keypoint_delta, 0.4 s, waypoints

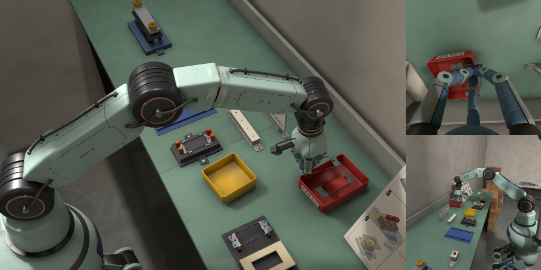R 189 1015 746, 4 100 2, 17 -2 99, 1, tips 0 -9 146, 7 4 147, -8 4 147. Base. Camera 1940, -6 76 65, 100 8 0

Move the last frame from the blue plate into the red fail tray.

R546505467504499505497499497t500503498i495499498m507496496 B500500500
